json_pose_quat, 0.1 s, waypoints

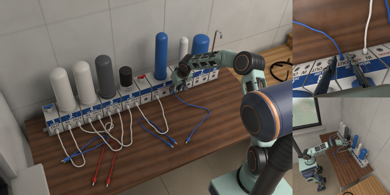R 707 -1 81, 32 1 -95, -4 100 0, 37. Base. Camera -316 605 1298, 62 -26 -74, -39 -92 -1
{"arm": {"position": [0.707, -0.001, 0.081], "rotation": [0.163, -0.018, 0.986, 0.001], "gripper": 0.037}, "base": [0.000, 0.000, 0.000]}

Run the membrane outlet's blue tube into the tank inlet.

{"arm": {"position": [0.641, 0.009, 0.119], "rotation": [0.158, -0.225, 0.961, 0.034]}, "base": [0.000, 0.001, 0.000]}
